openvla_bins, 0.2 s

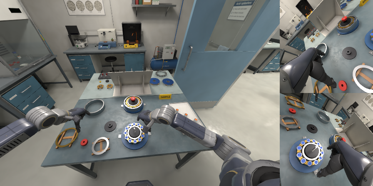R 25 205 601, 0 76 66, -70 -47 54, 62, tips 15 -4 125, 15 101 125, 6 44 74, -10 40 66, -22 39 59. L -342 176 574, 0 76 65, -9 65 -75, 72, tips 15 12 123, 15 -106 124, 6 -44 74, -10 -40 66, -22 -39 60. Base. Camera 682, 0 -76 -66

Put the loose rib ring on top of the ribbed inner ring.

128 128 128 128 128 128 189 128 128 128 128 128 128 128 128 128 128 128 128 128 128 128 128 128 128 128 128 128 192 128 128 128 128 128 128 128 128 128 128 128 128 128 128 128 128 128 128
